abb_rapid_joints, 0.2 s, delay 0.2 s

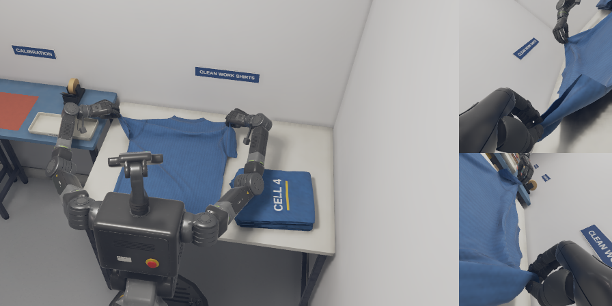R joints 80 26 -29 42 90 -70 -85, 744 -238 892, 47 22 -86, 22 91 35, 0, tips 18 42 123, 25 56 126, 5 53 126, -13 47 121, -28 49 110. L joints 75 39 -35 44 114 -68 -86, 710 321 887, 46 -37 -81, -31 79 -53, 0, tips 17 -47 121, 21 -59 126, 4 -54 124, -12 -51 122, -28 -53 109. Torso joints 178. Base. Camera -762 -369 2444, 65 6 -76, 13 -99 4
T_ROB_R: MoveAbsJ [79.8,26.1,-29.3,42.0,89.6,-70.5,-84.7], vmax, fine, tool0;
T_ROB_R: g_MoveTo 0.0;
T_ROB_R: Set_thumb [17.8,42.2,123.3];
T_ROB_R: Set_index [25.3,55.6,125.9];
T_ROB_R: Set_middle [5.3,52.6,126.5];
T_ROB_R: Set_ring [-12.6,47.0,121.5];
T_ROB_R: Set_little [-27.9,48.8,109.6];
T_ROB_L: MoveAbsJ [75.3,39.2,-35.3,43.6,113.7,-68.2,-85.9], vmax, fine, tool0;
T_ROB_L: g_MoveTo 0.0;
T_ROB_L: Set_thumb [16.7,-47.1,121.3];
T_ROB_L: Set_index [21.1,-59.3,125.9];
T_ROB_L: Set_middle [4.0,-54.2,123.9];
T_ROB_L: Set_ring [-12.4,-50.8,121.8];
T_ROB_L: Set_little [-27.8,-52.9,109.5];
Set_torso [178.1];
Set_base [0.0,0.0,0.0];

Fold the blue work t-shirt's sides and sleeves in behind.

T_ROB_R: MoveAbsJ [84.3,23.2,-37.4,51.1,77.8,-69.1,-66.1], vmax, fine, tool0;
T_ROB_R: Set_thumb [18.9,68.5,110.1];
T_ROB_R: Set_index [20.2,38.5,118.5];
T_ROB_R: Set_middle [5.1,41.3,120.8];
T_ROB_R: Set_little [-27.8,49.2,109.6];
T_ROB_L: MoveAbsJ [75.2,39.1,-35.3,43.5,113.7,-68.2,-86.0], vmax, fine, tool0;
T_ROB_L: Set_thumb [18.2,-68.0,110.3];
T_ROB_L: Set_index [19.9,-40.3,117.9];
T_ROB_L: Set_middle [4.4,-48.6,121.1];
T_ROB_L: Set_ring [-12.4,-50.7,121.8];
Set_base [0.1,0.0,0.0];
